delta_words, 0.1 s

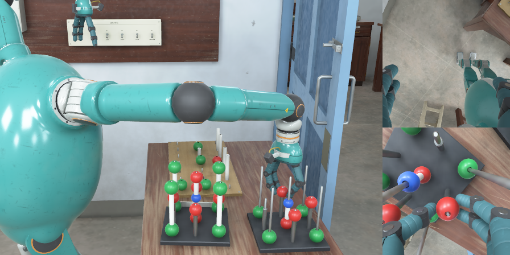R 253 574 1091, 0 100 -1, -69 1 72, 24, tips 0 -21 145, 12 21 147, -12 20 147. L -396 268 1716, 0 100 0, 61 0 -79, 126, tips 0 75 145, 12 -74 147, -12 -74 147. Base. Camera 657, 0 34 94, 100 -1 0

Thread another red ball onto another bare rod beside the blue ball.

R up 1 near 1 open 4t500498500i500503500m500503500 L right 0 B500500500
